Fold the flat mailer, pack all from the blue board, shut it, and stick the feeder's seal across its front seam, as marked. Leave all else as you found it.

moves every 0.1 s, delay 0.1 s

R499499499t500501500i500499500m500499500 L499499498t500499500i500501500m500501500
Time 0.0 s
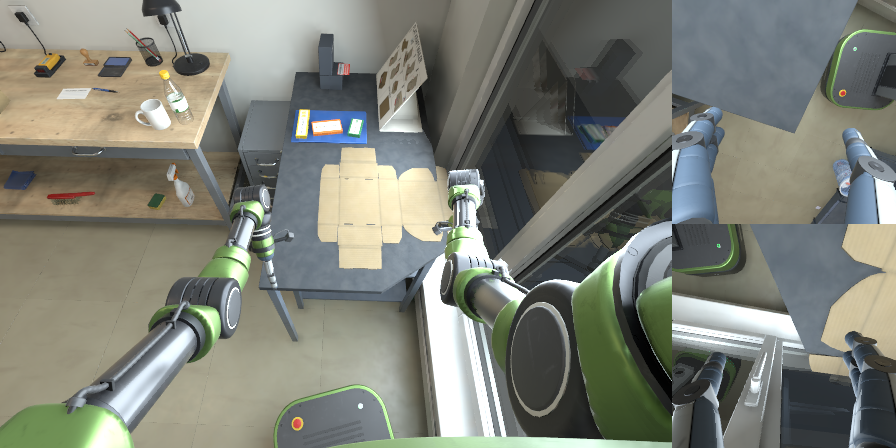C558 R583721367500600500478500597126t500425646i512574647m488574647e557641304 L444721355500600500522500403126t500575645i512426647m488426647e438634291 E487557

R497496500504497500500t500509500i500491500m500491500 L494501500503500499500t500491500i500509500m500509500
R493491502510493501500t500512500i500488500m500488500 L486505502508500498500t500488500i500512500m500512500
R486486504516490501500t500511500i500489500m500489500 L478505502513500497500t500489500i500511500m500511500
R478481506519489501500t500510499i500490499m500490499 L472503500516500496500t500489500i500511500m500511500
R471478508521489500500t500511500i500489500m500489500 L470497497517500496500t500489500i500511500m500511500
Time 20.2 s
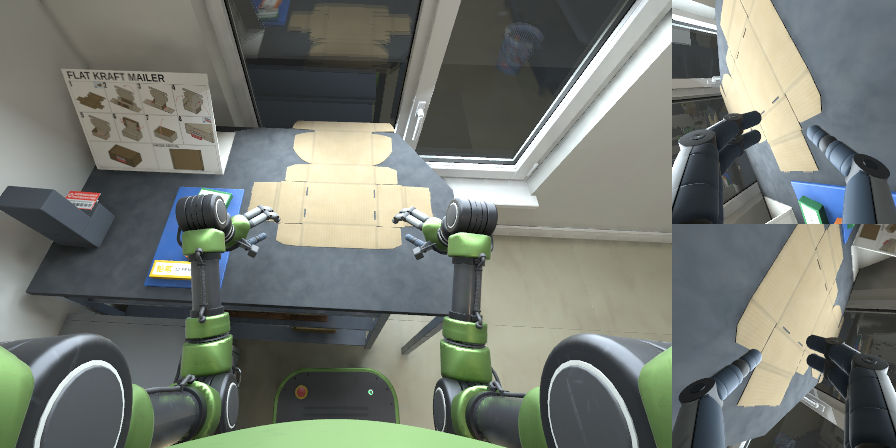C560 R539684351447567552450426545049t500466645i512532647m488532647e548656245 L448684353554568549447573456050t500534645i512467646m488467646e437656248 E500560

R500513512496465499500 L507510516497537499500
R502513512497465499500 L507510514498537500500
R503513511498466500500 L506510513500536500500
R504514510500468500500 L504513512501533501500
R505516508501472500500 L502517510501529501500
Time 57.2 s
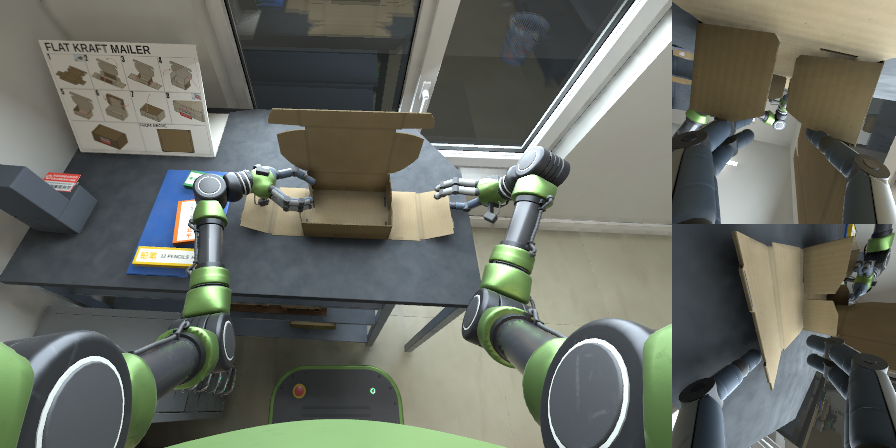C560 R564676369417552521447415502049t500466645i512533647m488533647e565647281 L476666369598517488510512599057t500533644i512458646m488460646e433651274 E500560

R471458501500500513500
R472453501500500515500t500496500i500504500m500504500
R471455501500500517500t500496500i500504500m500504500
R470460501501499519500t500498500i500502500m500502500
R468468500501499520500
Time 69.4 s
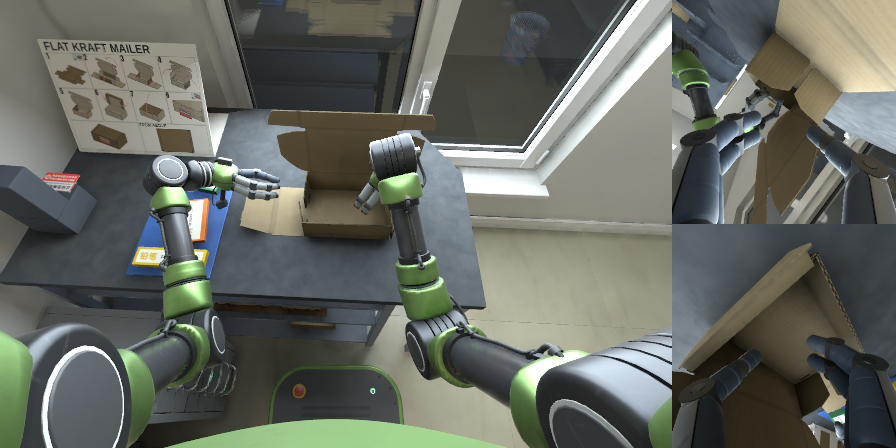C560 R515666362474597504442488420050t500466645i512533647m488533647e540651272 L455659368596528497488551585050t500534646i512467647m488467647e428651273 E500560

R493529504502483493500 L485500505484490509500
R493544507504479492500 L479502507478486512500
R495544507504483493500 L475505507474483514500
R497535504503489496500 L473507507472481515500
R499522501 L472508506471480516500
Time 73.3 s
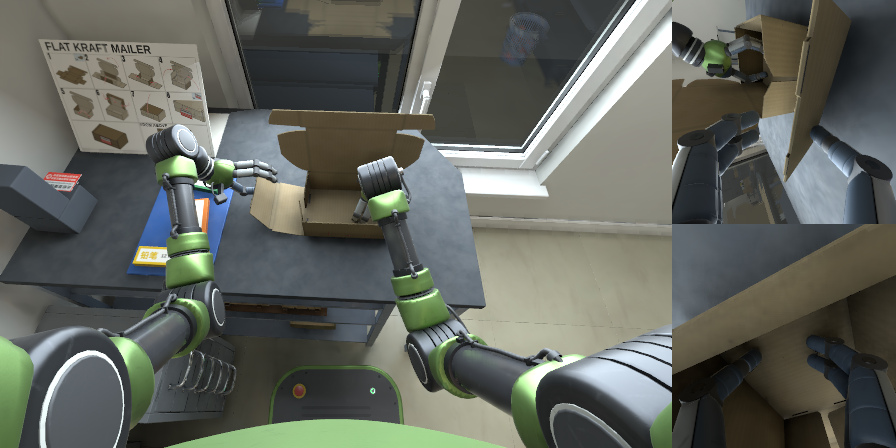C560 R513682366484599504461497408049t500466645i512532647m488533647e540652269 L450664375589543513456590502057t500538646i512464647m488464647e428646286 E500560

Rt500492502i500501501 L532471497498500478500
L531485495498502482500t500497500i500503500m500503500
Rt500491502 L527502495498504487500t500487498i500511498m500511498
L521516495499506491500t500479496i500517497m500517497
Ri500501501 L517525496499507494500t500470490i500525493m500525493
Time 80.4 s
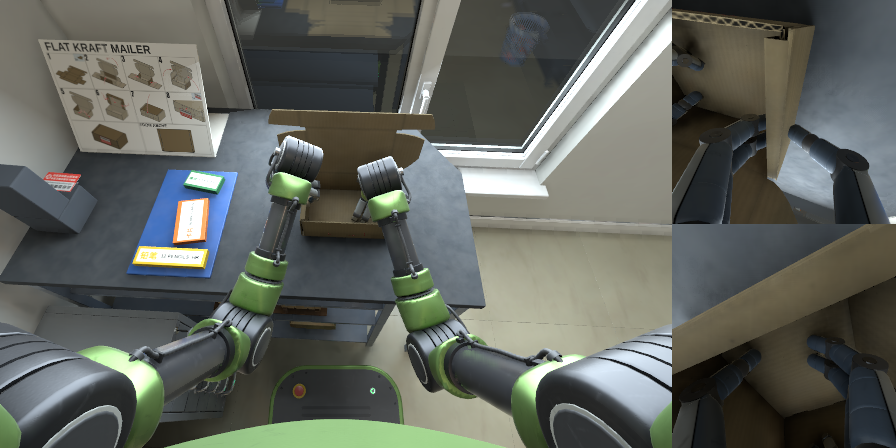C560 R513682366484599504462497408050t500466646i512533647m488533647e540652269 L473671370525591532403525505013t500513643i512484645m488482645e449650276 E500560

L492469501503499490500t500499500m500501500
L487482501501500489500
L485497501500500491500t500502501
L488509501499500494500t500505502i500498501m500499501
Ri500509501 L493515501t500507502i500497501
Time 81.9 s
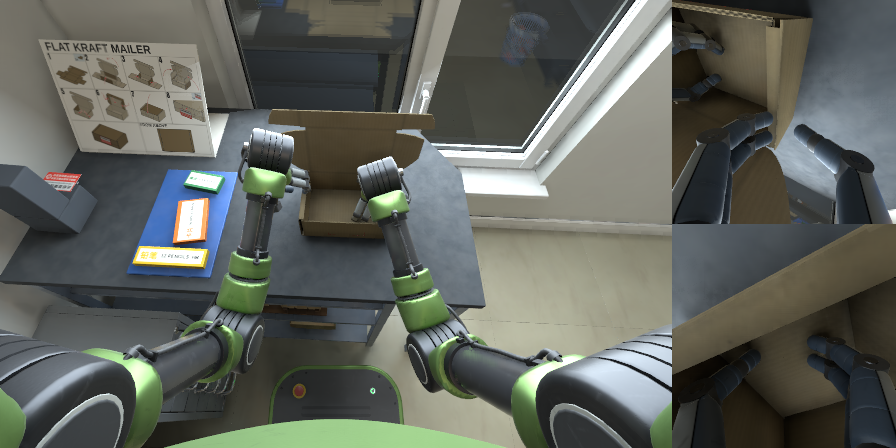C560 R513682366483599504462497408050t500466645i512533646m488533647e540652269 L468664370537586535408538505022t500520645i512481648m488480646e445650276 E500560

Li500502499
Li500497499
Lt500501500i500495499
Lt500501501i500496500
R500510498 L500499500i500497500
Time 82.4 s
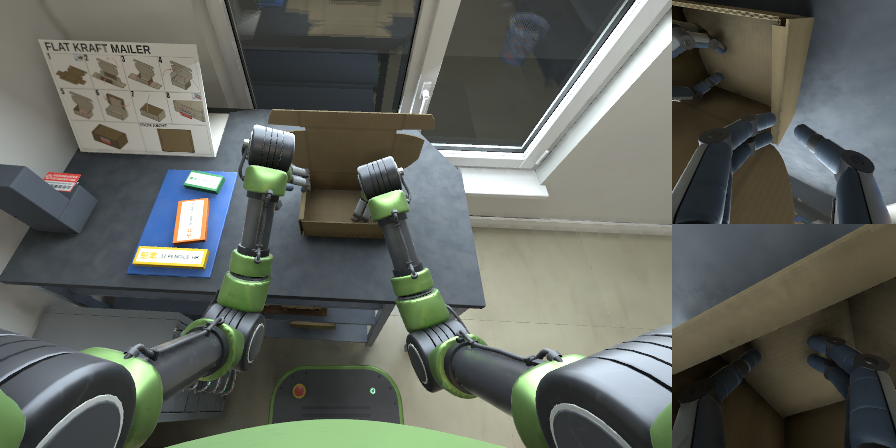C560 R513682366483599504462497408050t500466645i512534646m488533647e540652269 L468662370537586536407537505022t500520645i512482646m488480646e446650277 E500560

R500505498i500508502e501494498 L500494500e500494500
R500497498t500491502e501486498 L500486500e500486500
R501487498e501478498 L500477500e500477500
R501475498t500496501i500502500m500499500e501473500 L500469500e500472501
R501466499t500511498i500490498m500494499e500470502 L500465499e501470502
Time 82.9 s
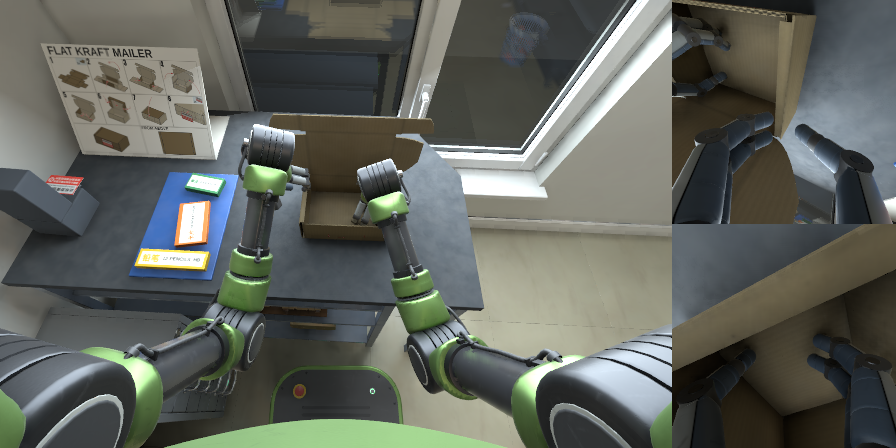C560 R513685364483599502462496408061t500458647i512540648m488533647e540653267 L468662369537586535407537505024t500521646i512480646m488480646e446651276 E500560

R500464498t500524494i500481496m500486497e500470502 L500465498e500469502
R500467499t500532490i500475494m500480495e500470502 L500468498e500470501
R500470499t500497500i500502500m500505501e500470501 L500470499e500470500
R500470500e500470501 L500470500e500470501
R500471499e500470501 L500471500e500470500
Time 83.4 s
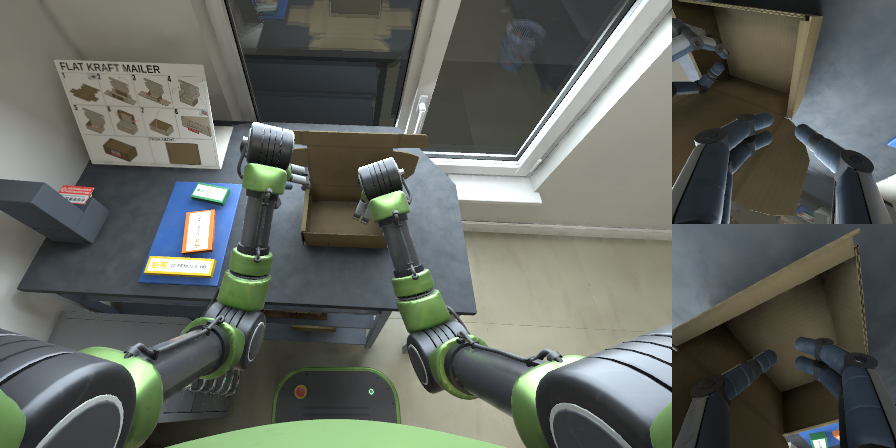C560 R513683364483598502462496408027t500479643i512524645m488523645e540653268 L468661369537586535407537505024t500521646i512480646m488480646e446651276 E500560

R500471499e500470501 L500471499e500470500
R500471499e500470501 L500471499e500470500
R500471499e500470501 L500471498e500470500
R500473499e500470500 L501473499e500471499
R500479499e500473499 L501479499e499474497
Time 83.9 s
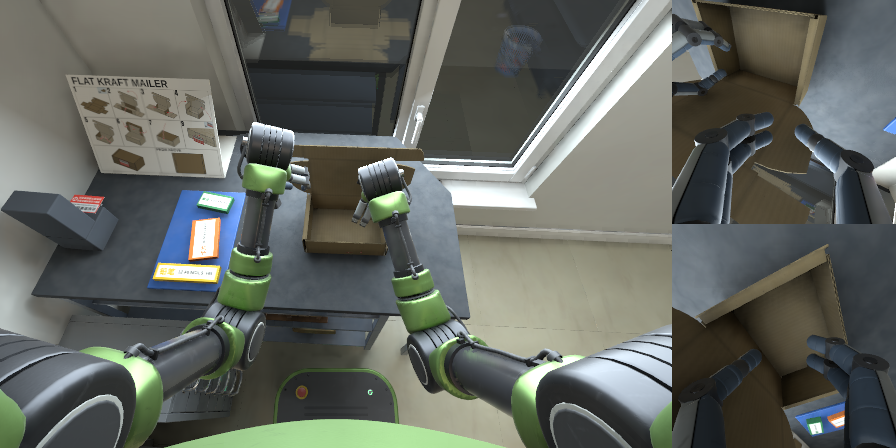C560 R513683364483598502462495408049t500466645i512533646m488532647e540653267 L468661369537586535407537505024t500521646i512480646m488480646e446651276 E500560

R500487499 L500487499
hold
hold
hold
hold
R501485494495507508500t500502500i500499500m500498500 L494488500505490494500t500508499i500492500m500491500
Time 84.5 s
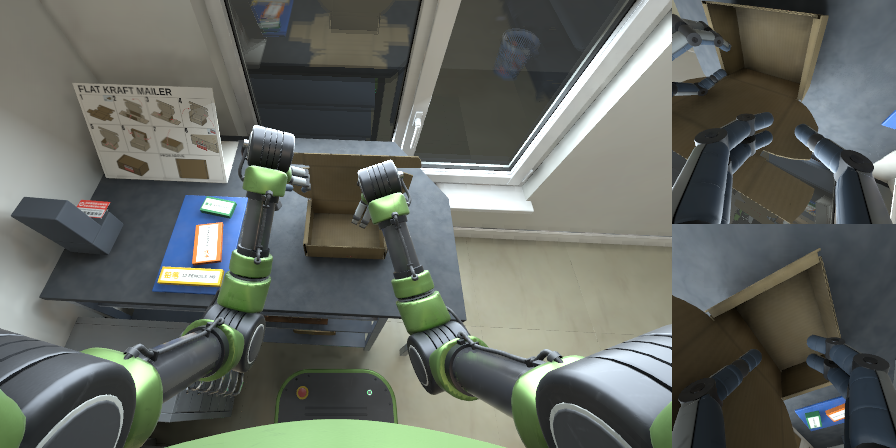C560 R513685364483598502461495408049t500466645i512533646m488532647e540652267 L468663369537586535407537505024t500521646i512480646m488480646e446650275 E500560

R503472489490514516500t500507499i500494499m500494499 L487479501509481489500t500517499i500483500m500483500
R508465486486520523500t500503500i500498500m500497500 L476475500512472484500t500524500i500476500m500476500
R514466484484522526500t500508499i500493499m500493499 L468478500512469482500t500527500i500473500m500473500
R519473484482523527500t500497501i500501501m500502501 L461485498512467482500t500523500i500477500m500477500
R523479484482523527500 L456491498511466482500
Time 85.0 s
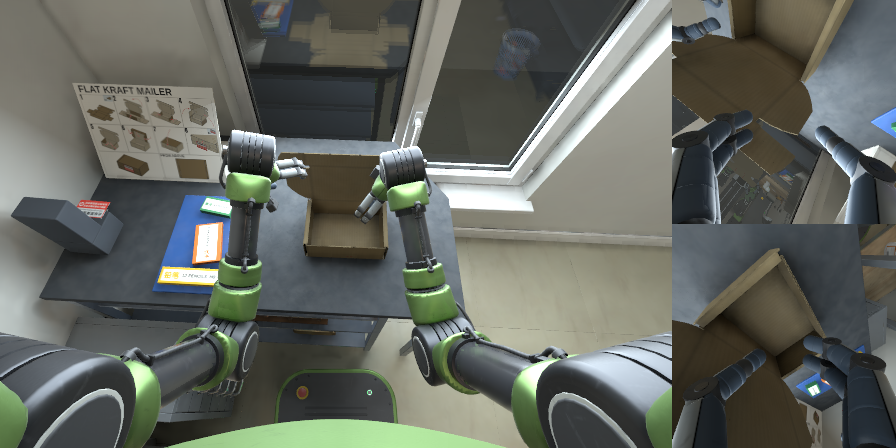C560 R514676360460592495448473419038t500473645i512528646m488527646e542652270 L461656370537575555416552485077t500548646i512454647m488454647e443651272 E500560

R525485486481523526500 L455497496509465481500
R526490487481523526500m500502500 L455502496507465480500t500502500
R525495489481524525500 L457506495505466480500
R524499491481525525500 L459510495503466479500
R522503494481525524500 L462513494501466479500
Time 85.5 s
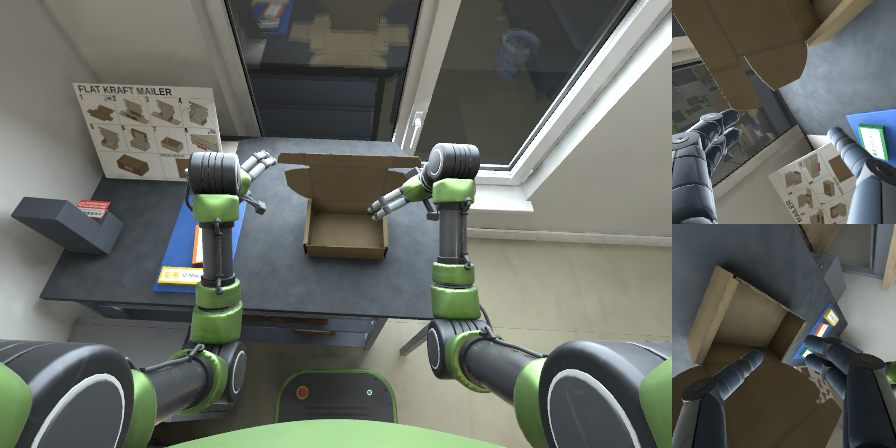C560 R523670355429570493443437448045t500468646i512530647m488531647e549652270 L444655370524560576445573459097t500558646i512444647m488444647e438654262 E500560

R521506497481525524500 L464516494500466478500
R520508499481525523500 L466519493498467478500
R520509501480526522500 L468521493497467478500
R519510503480526522500 L469523493495467478500
R519510505479527521500 L471525492494467477500
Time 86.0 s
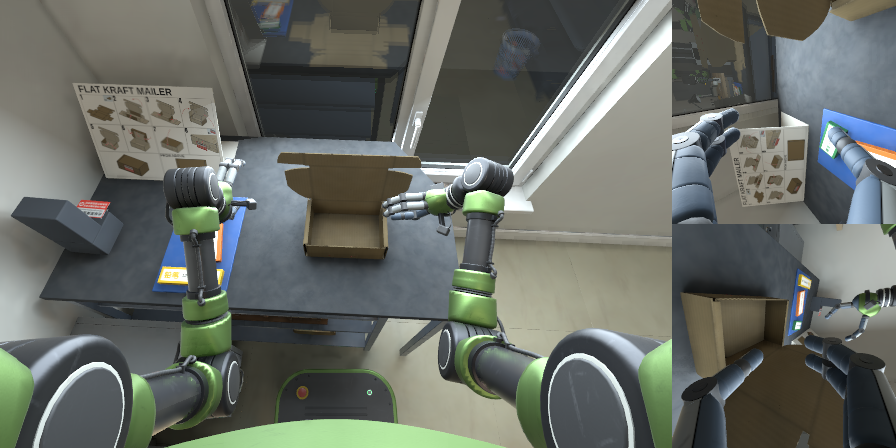C560 R530672355410544506456412486045t500468646i512531647m488531647e553652268 L430662369505557582491582444097t500558646i512443647m488444647e436655257 E500560

R520509506479527521500 L472527491492468477500
R521508507479527520500 L473528490491468477500
R522507507479527519500 L474529489490468478500
R522506508478526519500 L475530488489468478500
R523505509477526519500 L477530486488468478500
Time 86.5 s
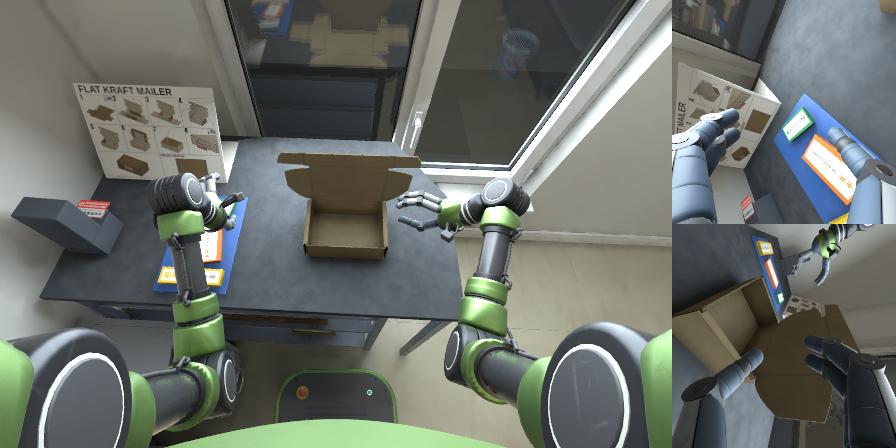C560 R538675359407523530483404523045t500468646i512531647m488531647e556653266 L419673365490567574540571442097t500558646i512443647m488444647e435655256 E500560

R523505509476525519500 L478530485487469479500
R523504510476525519500 L478529484486469479500
R523503511475524519500 L478528484485469479500
R522503512474522520500 L478527484485469479500
R521502513473521521500 L478525483484470479500
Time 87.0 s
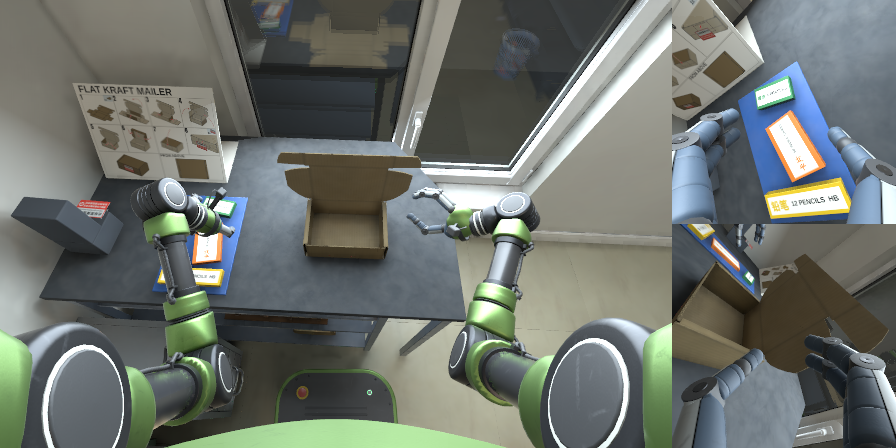C560 R547677363417514554520417552045t500468646i512531647m488531647e558653265 L410685360484582554578544456097t500558646i512443647m488444647e433655258 E500560

R518501515473519522500 L478524483483470480500
R514499518473517522500 L478521483482470481500
R507495522472515523500 L479520484480470482500
R502491525473513524500 L481518485479471483500
R496487527476510524500 L484516487479474485500
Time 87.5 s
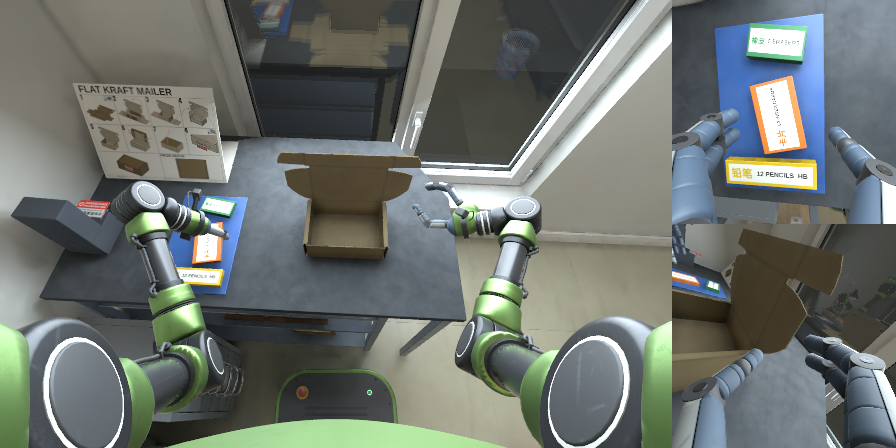C560 R553677371428513568554451568045t500468646i512531647m488531647e562651268 L402694353490596527598514486097t500558646i512443647m488444647e428653263 E500560

R492485526480508523500 L487513490480478488500
R491485523484506519500 L491509492483484492500
R492486518488505514500 L494506494487488495500
R495490511493503509500 L497503496492493498500
R497494505
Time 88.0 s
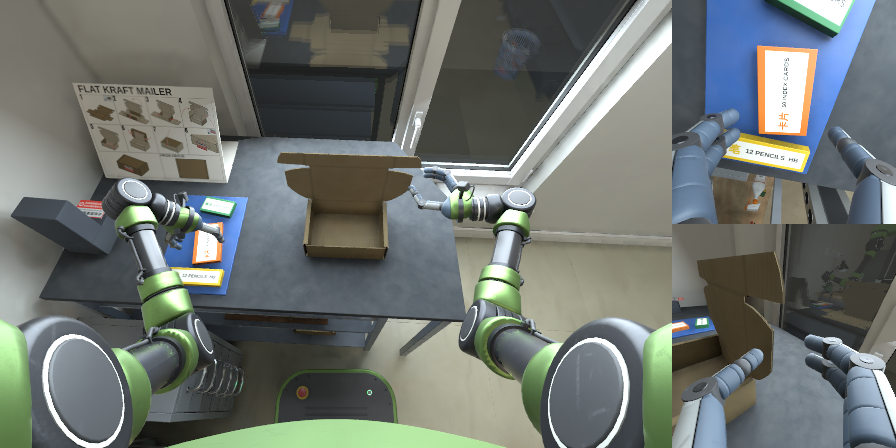C560 R551672380431512572570484570045t500468646i512531647m488531647e564649275 L398699349500600503600500510097t500558646i512443647m488444647e423651270 E500560

hold
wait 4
R500499498
R500498497 L500499498
hold
hold
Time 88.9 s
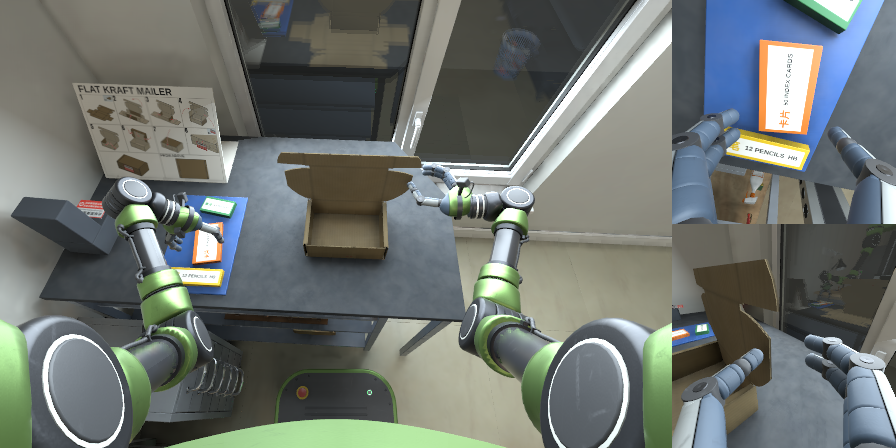C560 R550671381431511572571487569045t500468646i512531647m488531647e564648276 L398699349500600500599500512097t500558646i512443647m488444647e422650271 E500560

hold
hold
L500515499t500497500i500502500m500501500
L500530498500499500500t500494501i500505501m500504501
L501539498t500498500i500502500m500501500
L501537498t500501500i500499500
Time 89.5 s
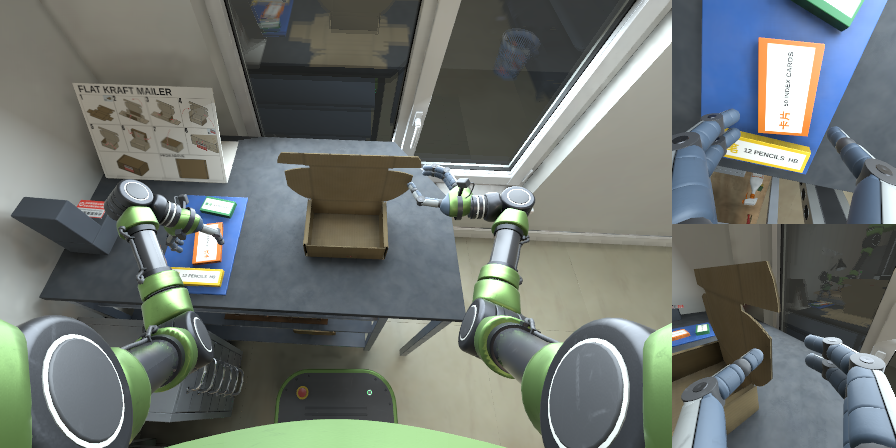C560 R550671381431511572571487569045t500468646i512531647m488531647e564648276 L398702349500600500599500512094t500556646i512445647m488444647e422650271 E500560

L500529499
L500520499500500500500
L500511499
L500505499
hold
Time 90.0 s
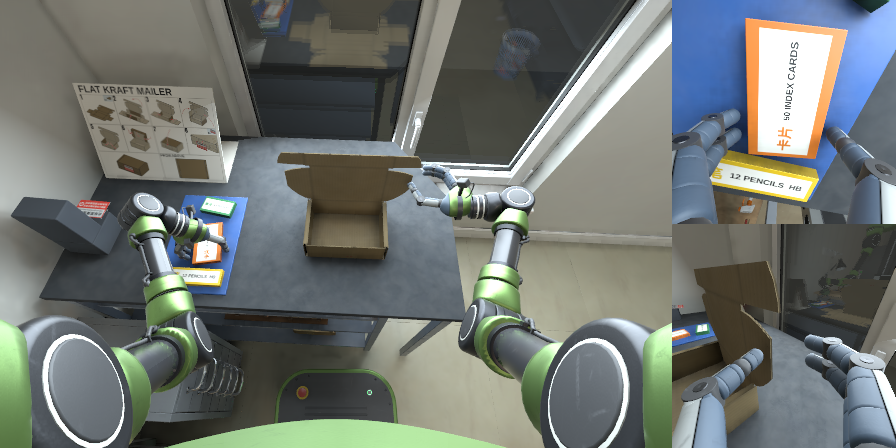C560 R550671381431511572571487569045t500468646i512531647m488531647e564648276 L398714348500600500599500513095t500556646i512444647m488445647e422650271 E500560

Lt500497500i500504500m500504500
Lt500489500i500512500m500512500
Lt500489500
Lt500489500i500512500m500512500
Lt500499500i500501500m500501500
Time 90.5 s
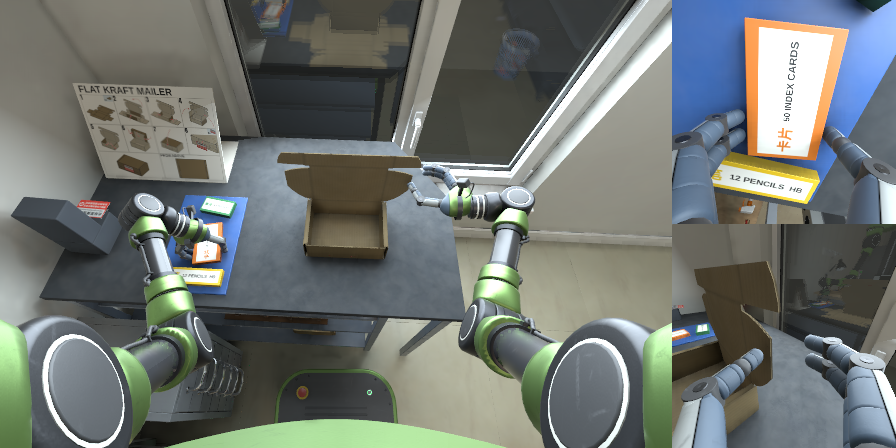C560 R550671381431511572571487569045t500468646i512531647m488531647e564648276 L398714349499600500599500513081t500549646i512452647m488452647e422650271 E500560

Lt500497500i500502500m500502500
Lt500493500i500504500m500505500
Lt500492500i500505500
Lt500490499i500508500m500508500
Lm500509500
Li500509500
Lt500491500
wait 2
L500495499
L502487499
L512471499500501499500
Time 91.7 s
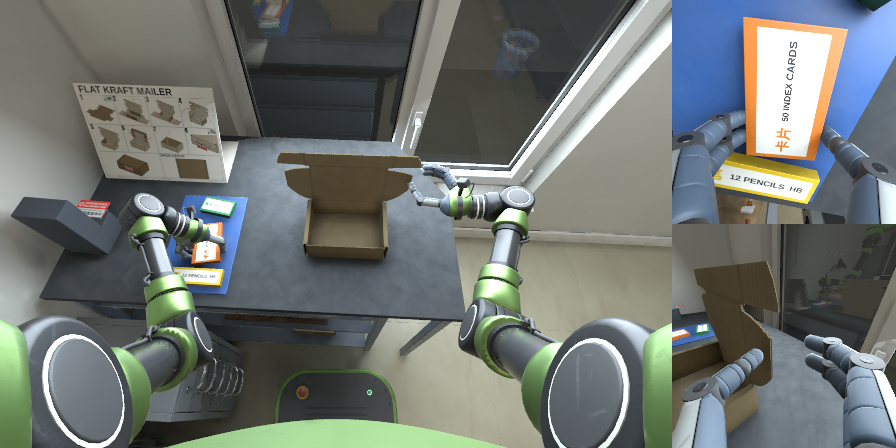C560 R550671381431511572571487569045t500468646i512531647m488531647e564648276 L398714349499600500599501513076t500546645i512454646m488454646e422650271 E500560

L525458499499502499500
L542455499
L555460499498502500500
L565470499499503500500
L569477499499503500500
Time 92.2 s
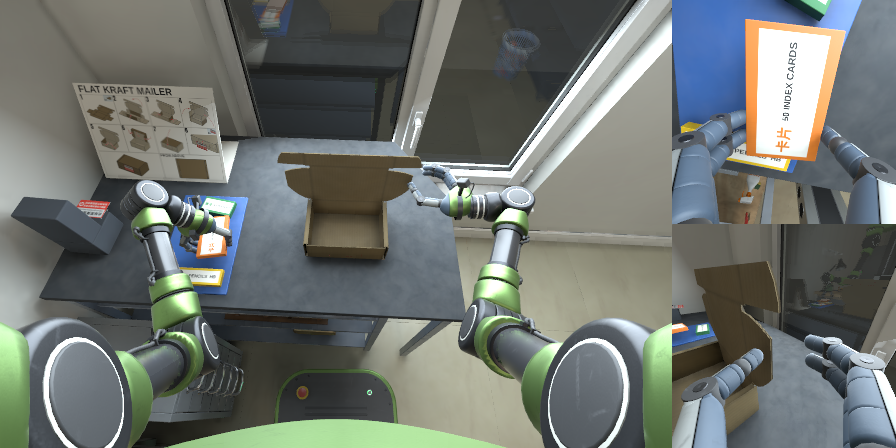C560 R550671381431511572571487569045t500468646i512531647m488531647e564648276 L408701348500600499599500511076t500547645i512454647m488454646e426652269 E500560

L572483498499503500500
L573486498499504500500
L573487497499504500500
L573488498499504500500
L573488499498503500500
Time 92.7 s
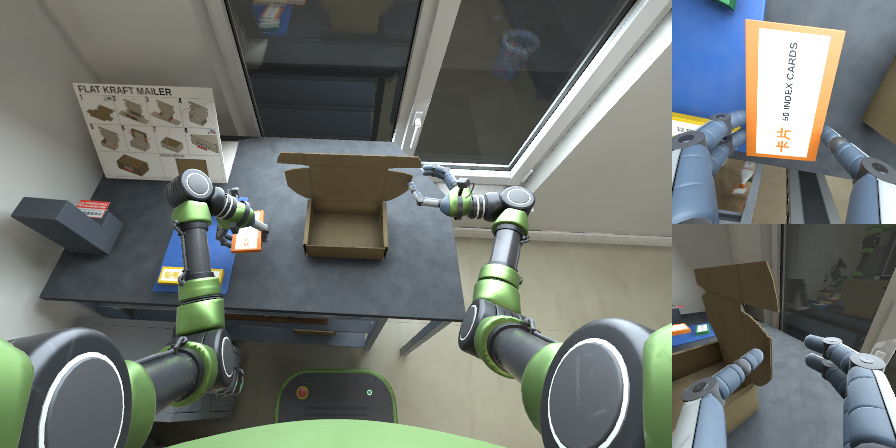C560 R550671381431511572571487569045t500468646i512531647m488531647e564648276 L435694348499600497600501506076t500547645i512454647m488454646e433653265 E500560

L573489500498503500500
L573489502498503500500
L573490504
L573491507499502500500
L572492509500502500500
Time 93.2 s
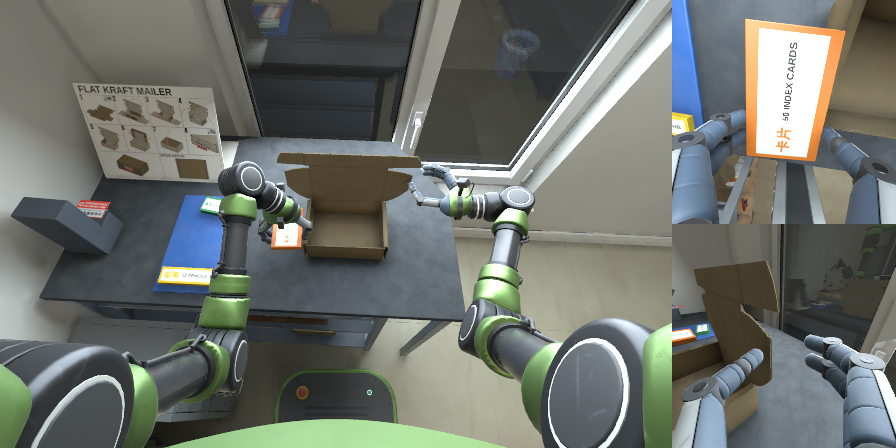C560 R550671381431511572571487569045t500468646i512531647m488531647e564648276 L463690349498600495600503502076t500547645i512454647m488454646e439653267 E500560

L572494511501503499500
L571497513503503499500
L567508515505504497500
L559519515506504497500
L540530511505503497500
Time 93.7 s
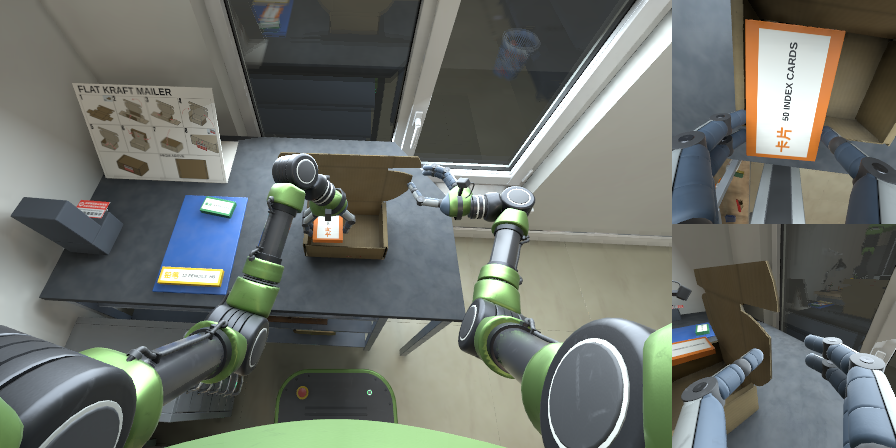C560 R550671381431511572571487569045t500468646i512531647m488531647e564648275 L491688353497600496600502498076t500547645i512454647m488454646e448650275 E500560

L522535506
L508539502
L501540500
L499540499
L498539499
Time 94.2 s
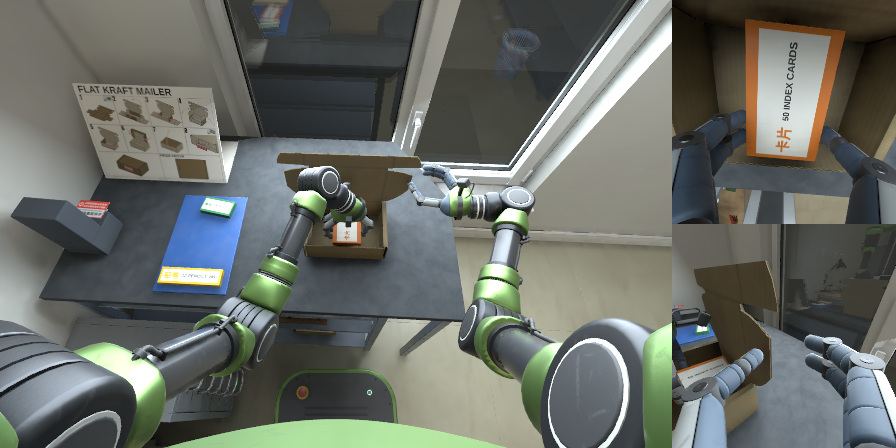C560 R550671381431511572571487569045t500468646i512531647m488531647e563648275 L501702356500600500600500496076t500547645i512454647m488454646e451648277 E500560

L499532499
L499524499
L499515499
R499499499 L499509499t500493500i500506500m500506500
Lt500498500i500502500m500502500
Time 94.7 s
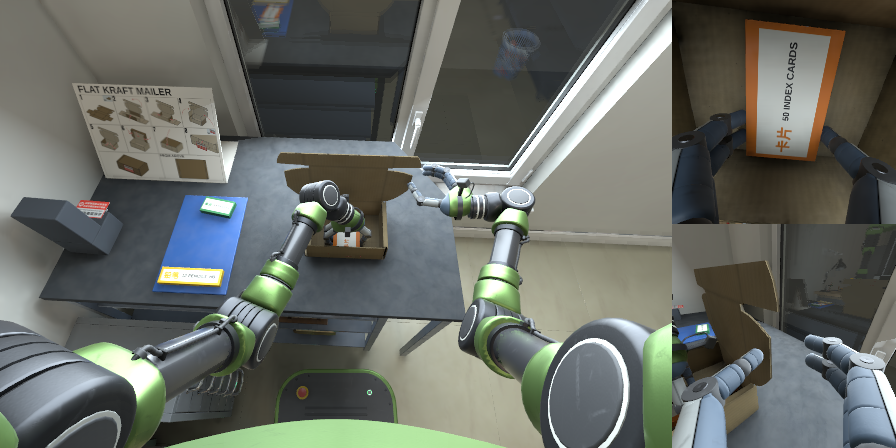C560 R550671381431511572571487569045t500468646i512531647m488531647e563648275 L501714356500600500600500496076t500547645i512454647m488454646e451648277 E500560

Lt500501500i500499500m500499500
Lt500502500i500498500m500498500
Lt500503500i500496500m500496500
Lt500504500i500495500m500495500
Lt500504500i500494500m500494500
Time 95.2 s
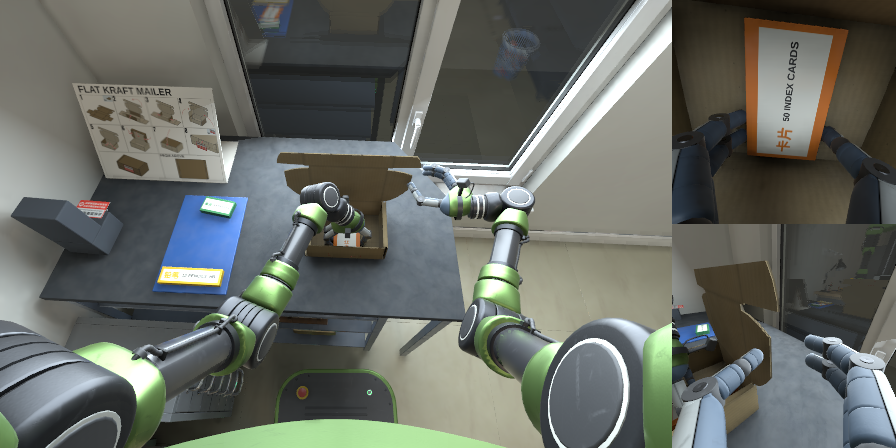C560 R550671381431511572571487569045t500468646i512531647m488531647e563648276 L501715357500600500600500496080t500550645i512452646m488452646e451648278 E500560

Li500494500m500494500
Lt500501500i500495500
Li500496500
L499499499m500498500
L499493499
L499484499i500499500
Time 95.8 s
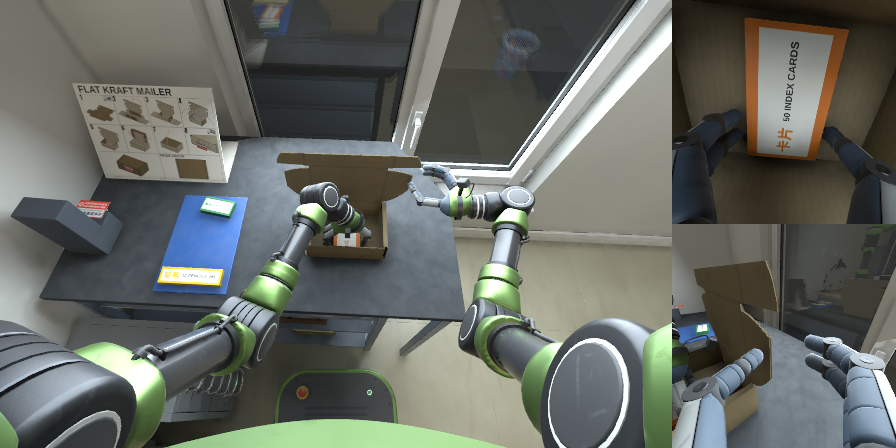C560 R550671381431511572571487569045t500468646i512531647m488531647e563648276 L501715357500600500600500496090t500553645i512446647m488446646e451648277 E500560

L499467499i500502500m500501500
L498452498t500496500i500504500m500504500
L490444494498496501500t500489500i500512500m500512500
L480443488496492502500t500495500i500506500m500506500
L463453484494487503500t500496500
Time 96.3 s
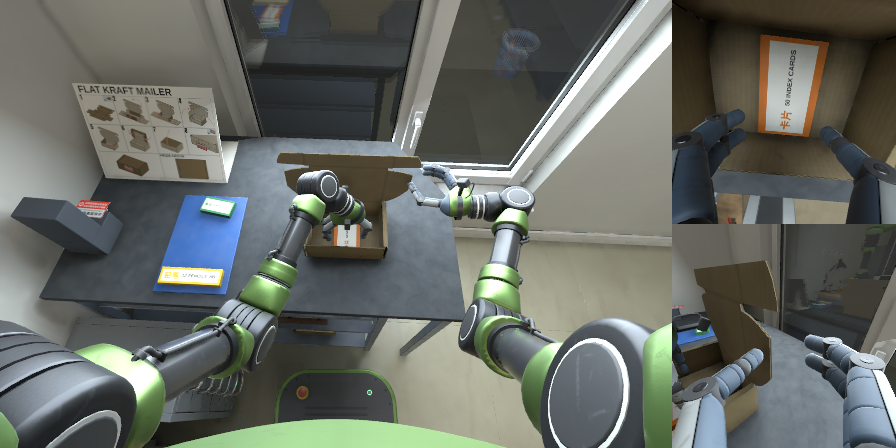C560 R550671381431511572571487569045t500468646i512531647m488531647e563648276 L500701356500600500600500497077t500547645i512452647m488452647e450649276 E500560

L450465482494484504500t500497500i500503500m500503500
L439477482495483504500t500498500i500502500m500502500
L434486482495482504500t500494500i500505500m500505500
L432491482496482504500t500499500i500501500m500501500
L432493482496481504500t500496500i500503500m500503500
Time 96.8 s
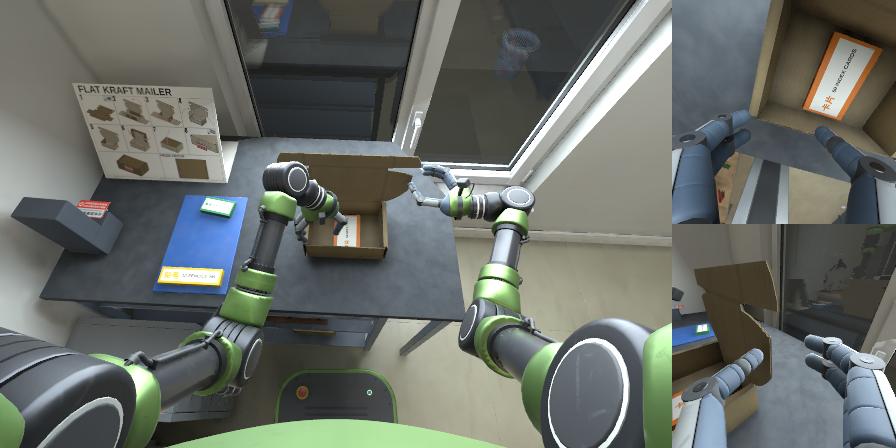C560 R550671381431511572571487569045t500468646i512531647m488531647e564648276 L480689350496600493598505518068t500542645i512457647m488457646e445652270 E500560

L432495481497480504500t500501500
L432496481497479504500
L431497481497479503500t500501500
L431497481497478502500
L431498480498477501500
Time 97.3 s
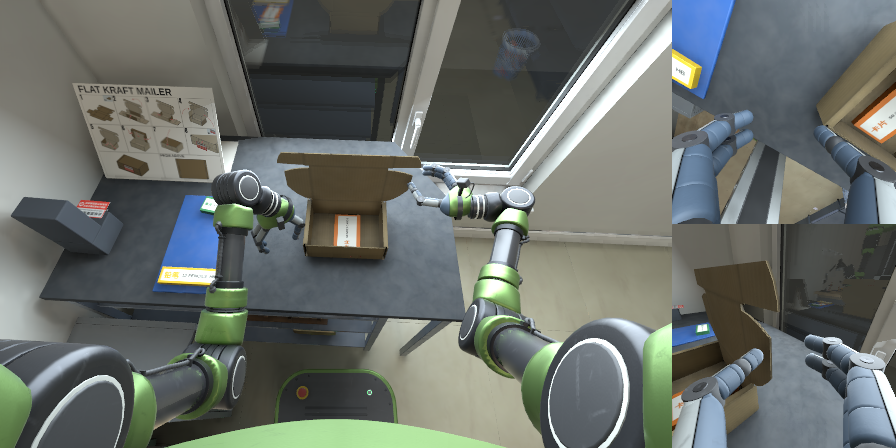C560 R550671381431511572571487569045t500468646i512531647m488531647e564648276 L454687343495599487590510543067t500542645i512458647m488458647e438654260 E500560

L431498480498476501500
L431499480499474500500
L431500480500472499500
L431502482501471499500
L431504483503470499500
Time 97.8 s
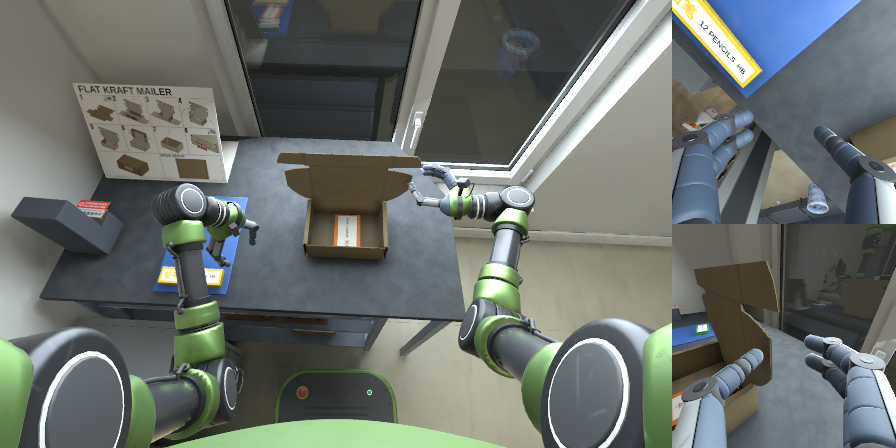C560 R550671381431511572571487569045t500468646i512531647m488531647e564648276 L428687336501599485570510571066t500542645i512458647m488458647e435655253 E500560

L430507485504469499500
L430510486506469499500
L431513488507469501500
L433516489507470503500
L440519491506472505500
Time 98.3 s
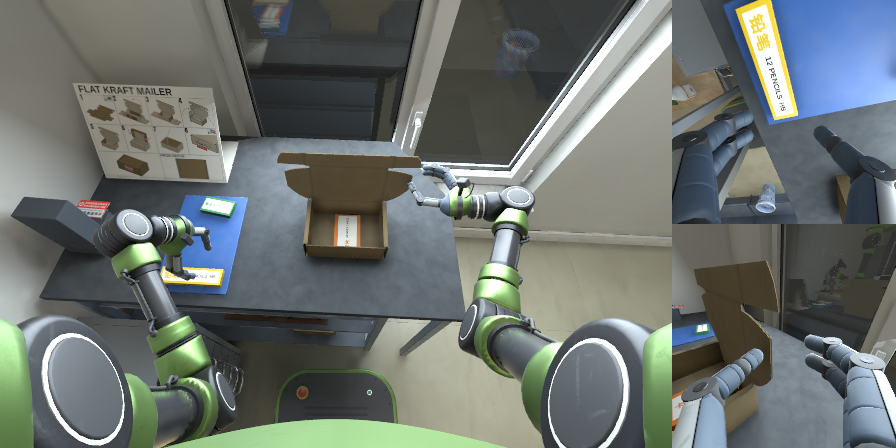C560 R550671381431511572571487569045t500468646i512531647m488531647e564648276 L401690331508599493536504593066t500542645i512458647m488458647e435656248 E500560

L449521492505476506500
L462520495504481507500
L474518497502485506500
L485512498501491505500
hold
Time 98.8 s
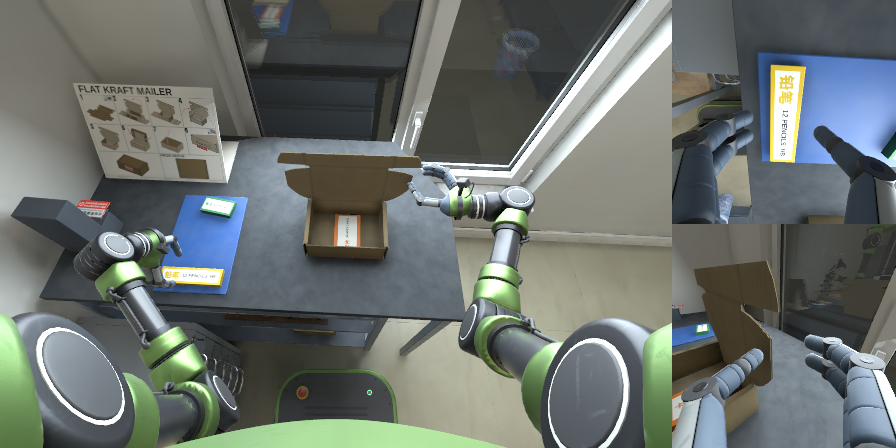C560 R550671381431511572571487569045t500468646i512531647m488531647e564648276 L384698329502600500508500600066t500542645i512458647m488458647e436656246 E500560

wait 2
L500500499
hold
L500502499
L501515499
L502529499
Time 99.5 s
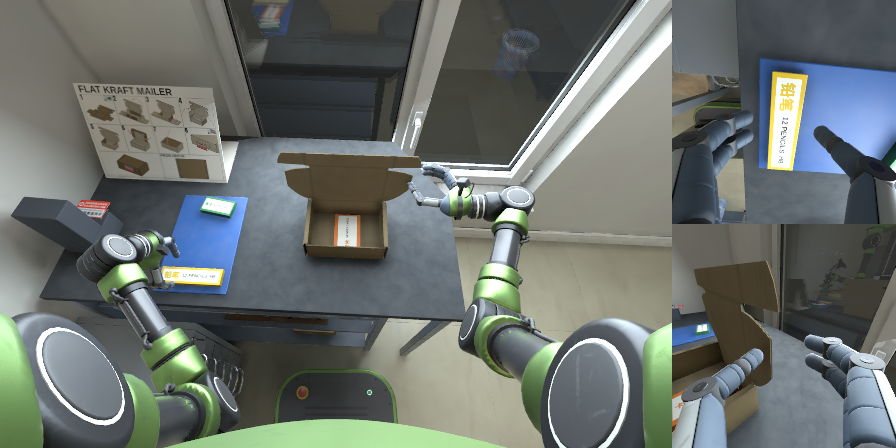C560 R550671381431511572571487569045t500468646i512531647m488531647e564648276 L383699329500600500506500600066t500542645i512458647m488458647e436656245 E500560

L502537499
L501537499
L500529499
L500521499
L500512499
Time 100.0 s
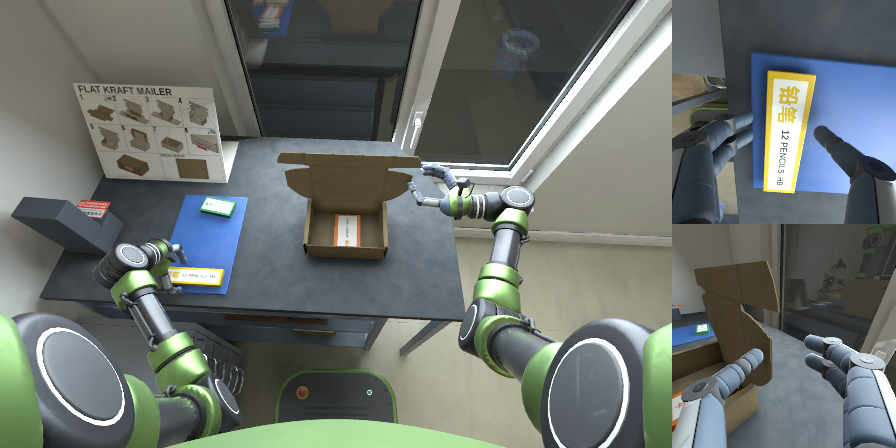C560 R550671381431511572571487569045t500468646i512531647m488531647e564648276 L384711329500600500506500600066t500542645i512458647m488458647e437656245 E500560

hold
hold
Lt500496500
Lt500488500
hold
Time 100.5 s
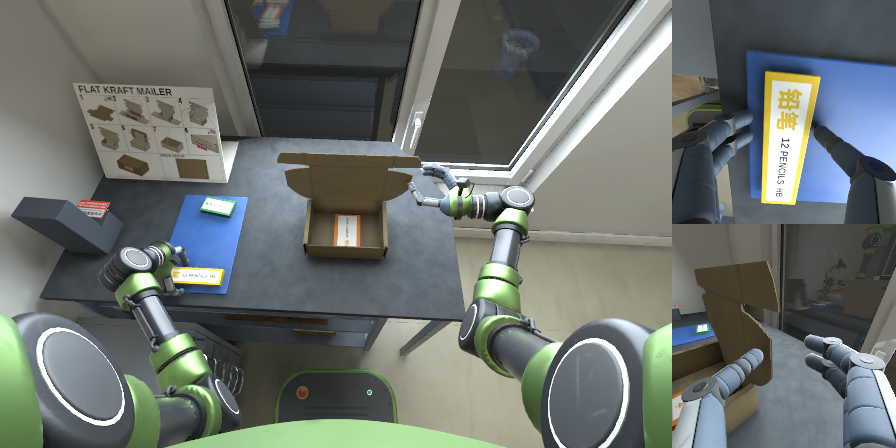C560 R550671381431511572571487569045t500468646i512531647m488531647e564648276 L383714330500600500506500600066t500541645i512458647m488458647e437656245 E500560

Lt500488500
Lt500500499i500502500m500502500
Lt500499499i500505500m500505500
Lt500496499i500507500m500508500
Lt500495499i500507499
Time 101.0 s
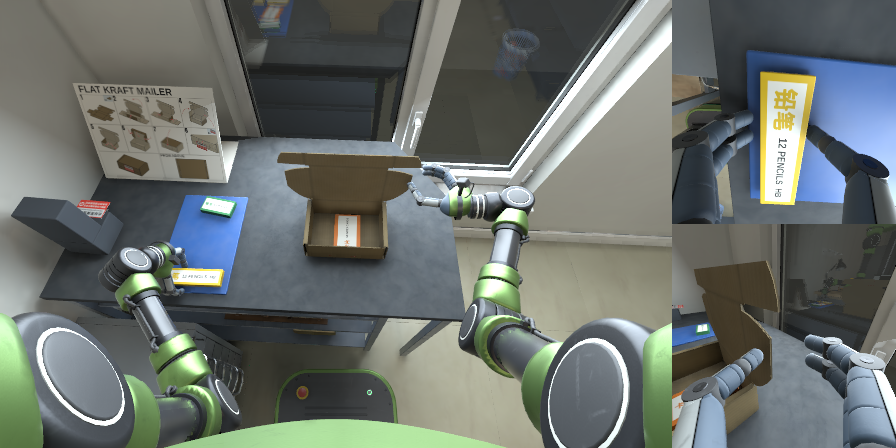C560 R550671381431511572571487569045t500468646i512531647m488531647e564648276 L383714330500600500506500600057t500533645i512459647m488459647e437656245 E500560

hold
Lm500505499
Li500504500
hold
hold
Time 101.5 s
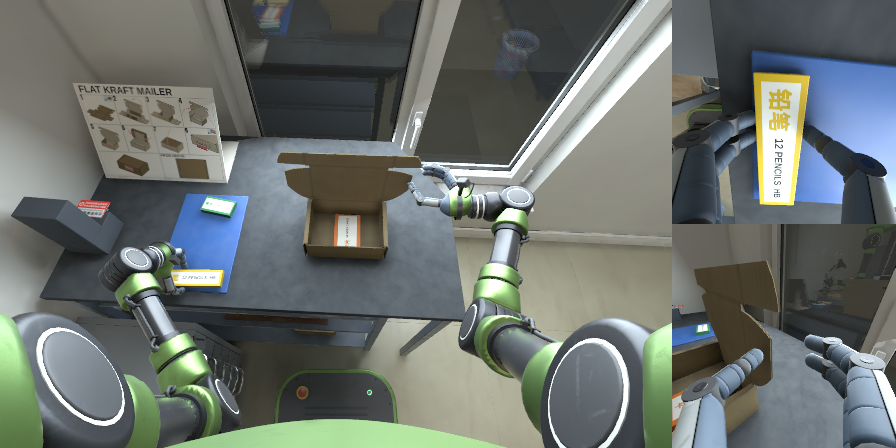C560 R550671381431511572571487569045t500468646i512531647m488531647e564648276 L384714330500600500506500600048t500528644i512463646m488463646e437656245 E500560

L500494499
L501487500500502501500
L508476505498513508500t500494500i500507500m500507500
L517466509496526517500m500507500
L527460513495537523500t500493499i500507499
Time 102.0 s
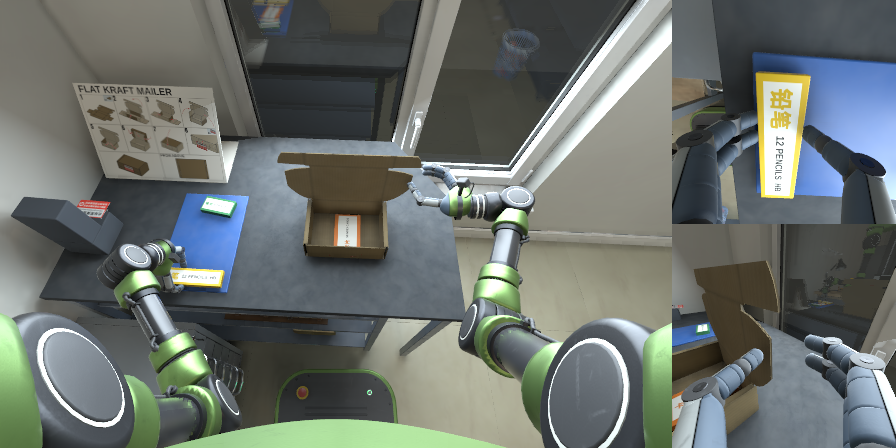C560 R550671381431511572571487569045t500468646i512531647m488531647e564648276 L385710330497600499512501599045t500527644i512465647m488466646e437656244 E500560

L535459514495543525500t500492499i500507499m500507499
L541461514496546525500i500507499
L545464514497548524500
L548468512498549523500t500492498
L549471510500549522500
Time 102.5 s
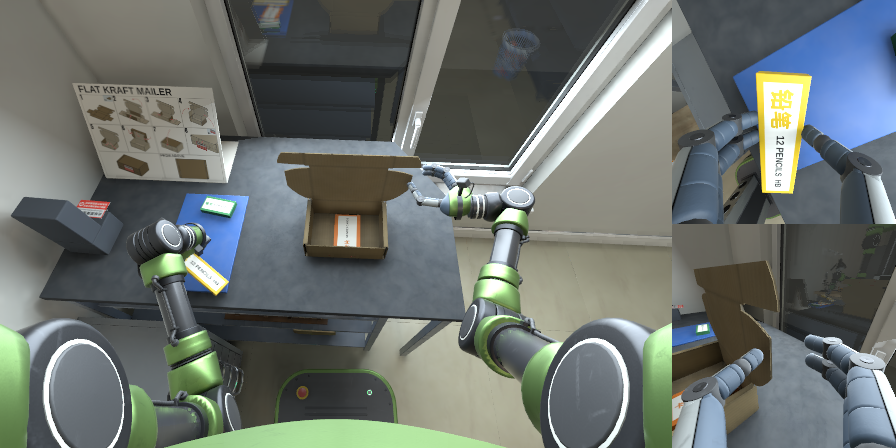C560 R550671381431511572571487569045t500468646i512531647m488531647e564648276 L398695336464593506561519577043t500527645i512466647m488467647e439656241 E500560

L549474509501549522500
L547477507503549521500
L545480507504550520500
L542482506505550520500
L540484507506550520500
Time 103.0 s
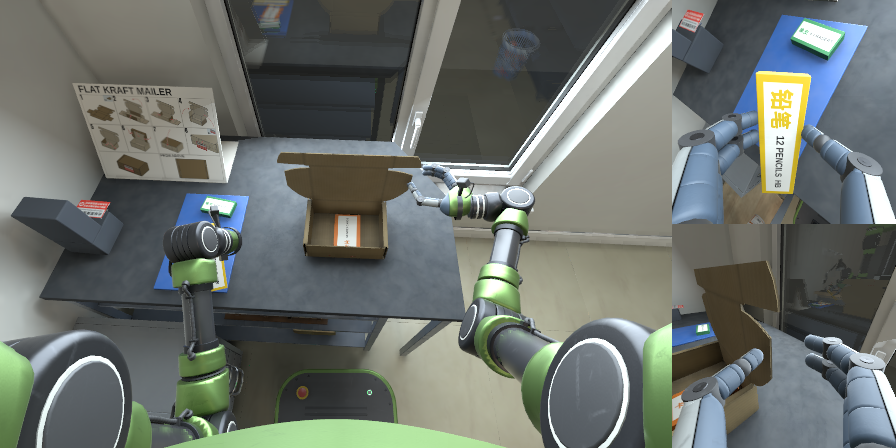C560 R550671381431511572571487569045t500468646i512531647m488531647e564648276 L416686340452580536587540527043t500527645i512466647m488467647e439655233 E500560

L538485507507550520500
L537487507507550519500
L537487507508550519500
L538487507509550519500
L538487507510550520500
